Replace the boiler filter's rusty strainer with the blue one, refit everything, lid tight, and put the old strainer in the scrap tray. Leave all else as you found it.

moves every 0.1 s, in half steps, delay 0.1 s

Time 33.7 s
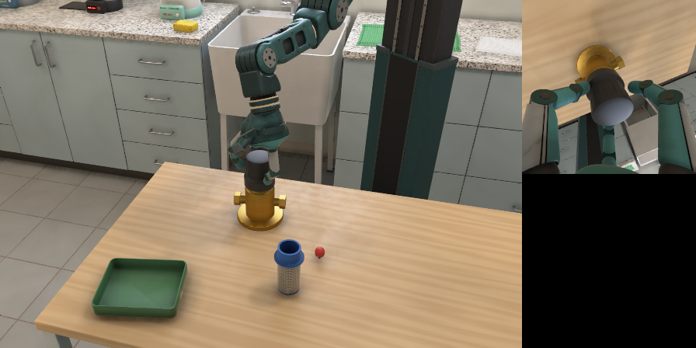C534 R496652481491596526467472590067t500459652i536521653m463521653e533581535

R500500498500534502500
hold
R500500500
hold
hold
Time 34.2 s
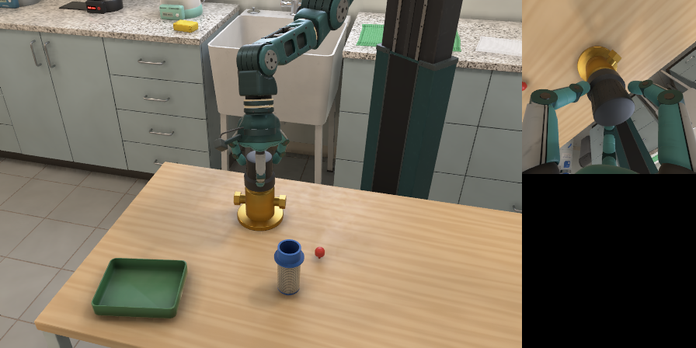C534 R495652481499596528495472596067t500459652i536521653m463521653e533581535

hold
R500500502
hold
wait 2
R498498500t500505500i495497500m505497500
R498496498498496500500
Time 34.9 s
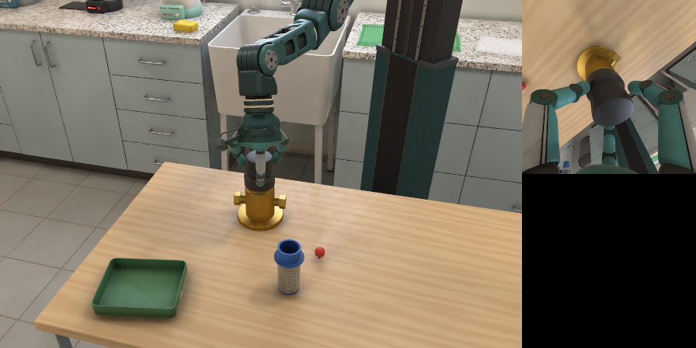C534 R495652481499596528495472596067t500459652i536521653m463521653e533581535

R500498498498494500500m505497500
R502500500500492500500t500504500i495497500m502499500
R502500500500486498500t500504500i499500500m501500499
R502500500500478498500t500516495i479488492m521488492
R502500502500464500500t500531486i461477476m540477476
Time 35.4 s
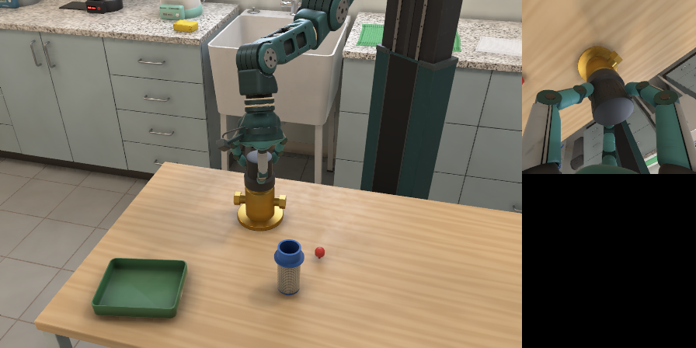C534 R495652481497596527486473595056t500465652i532518653m467519653e533581535

R502500502500446500500t500540477i451472461m550471462
R503498504500422500500t500537479i453473464m547473465
R503496506500400500500t500535481i454474466m546474467
R503496506500390502500t500534482i455474467m546474468
R501496508500388502500
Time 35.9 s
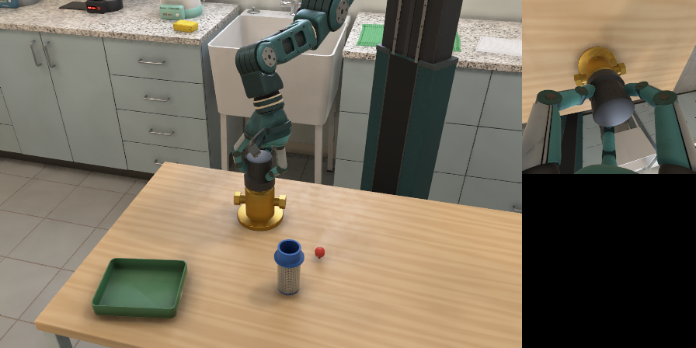C534 R496652481480596518429473566051t500468651i530517652m469518652e533581536

R500496508500390500500
R497496507502390500500
R497496507502388502500
R495496507500388502500
R495496505498390502500
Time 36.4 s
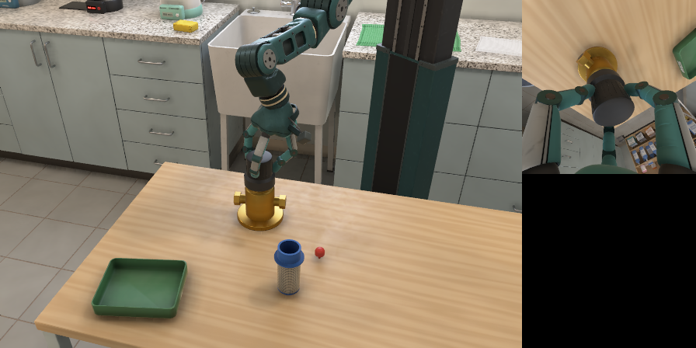C534 R496652482474596492407473473051t500468651i530517652m469518652e533580535

R493498505498388502500
R493498503500388502500t500535482i454474466m546474467
R490496502500388502500
R492498500498388502500
R492498500498388500500i454475466m546475468
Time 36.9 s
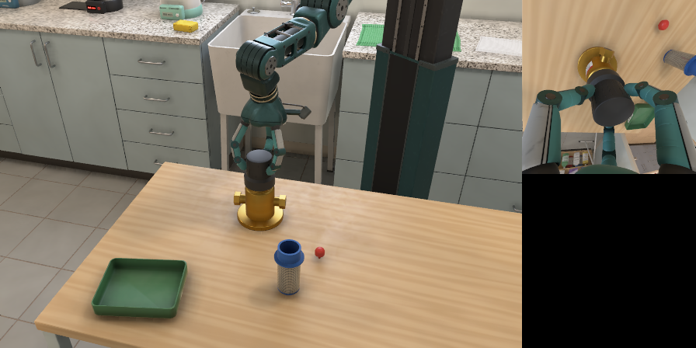C534 R496652483491596474466473410051t500468651i530517652m469518652e533579534

R491496498498388500500i454475466m546475468
R491496496500388502500i454475466m546475468
R493498493500388502500i454475466m546475468
R495498493500388502500i454475466m546475468
R497496493498388502500i454475466m546475468
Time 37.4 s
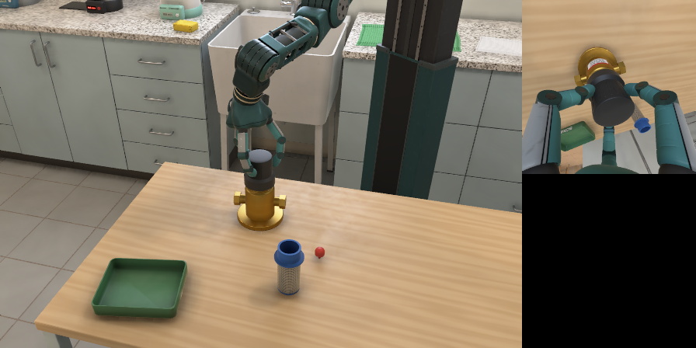C534 R495651483517596480560473424051t500468651i530517652m469518652e533579534

R499496492498388502500t500534482i454475466m546475468
R499498492499388504500i454475467m546476469
R501498494499392504500t500534483i454475467m546476469
R501496496499412504500t500534482i454475466m547475468
R502494498498438502500i454475466m547475467
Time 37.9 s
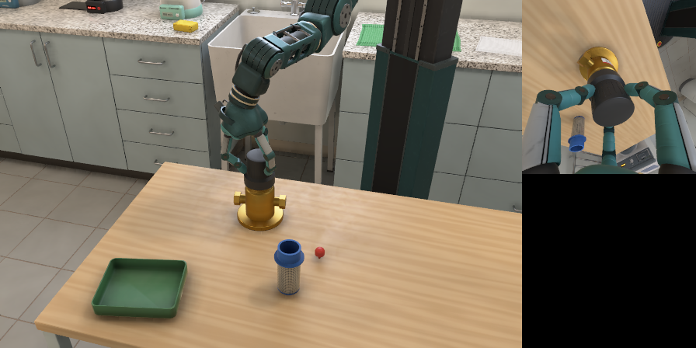C534 R495651482523597505595476520051t500468651i530517652m469518652e535584536

R500496500500466500500i454476467m547476468
Ri454476466m547476467
Rt500535482i453475466m547475467
Ri453476466m547476467
Ri453476466m547476467
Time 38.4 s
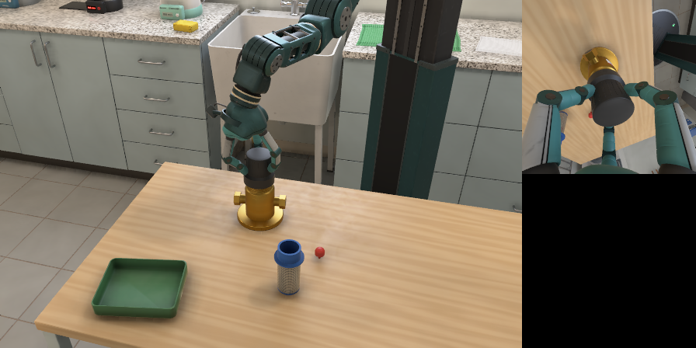C534 R495650482521597509589477540051t500468651i529517652m469518652e536586537

Ri453476466m547476467
R500494500i453476466m547476467
R502482500i453476466m547476467
R502470500i453476466m547476468
R502464502t500534482i453476466m547476468
R502454502t500533483i454477467m547477468
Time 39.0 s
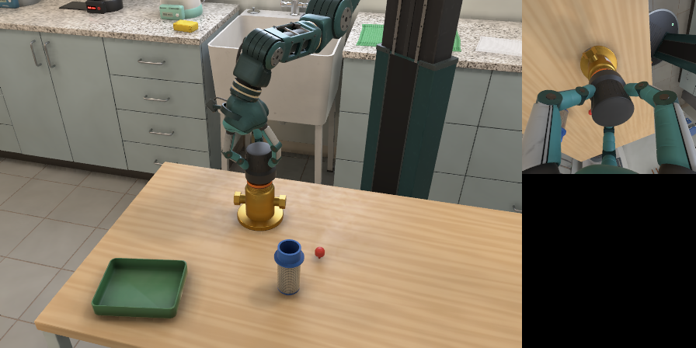C534 R495646482521597509589477540051t500469651i530517652m469518652e536586538

R502442502i454477468m547477469
R517446505500494500500t500532484i454477467m547477469
R547468513500486500500i454477467m547477469
R578490524502480498500i454477467m547477469
R595498529502476498500i454477467m547477469
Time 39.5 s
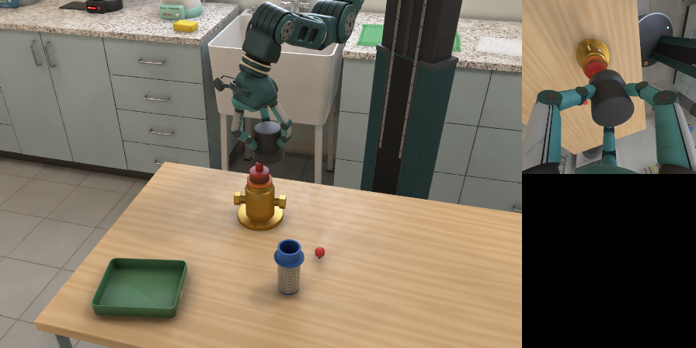C534 R502635484520597510586477546051t500469650i530517652m469518652e539590539

R604500531502474500500i453477467m547477469
R606502531500472500500i453477467m547477468
R591514528500476498500i453477467m547477468
R567532520502482498500i453477466m547477468
R541554511502488498500i453477466m547477468
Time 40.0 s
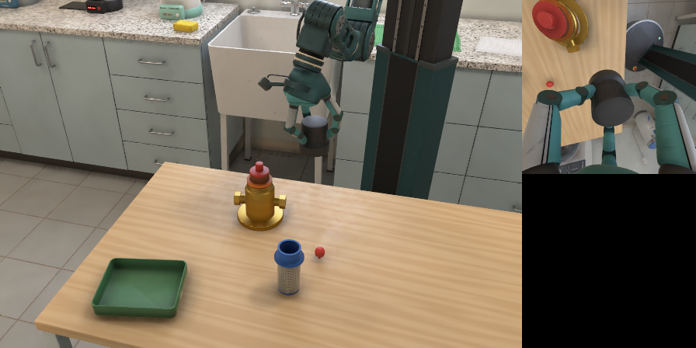C534 R527636491517597515573477564051t500469650i530517652m469518652e553605547

R517574505i453477466m547477468
R504586501i453477466m548477468
R500590500i453477466m548477468
R500588500i453477466m548477468
R500588500i453477466m548477468
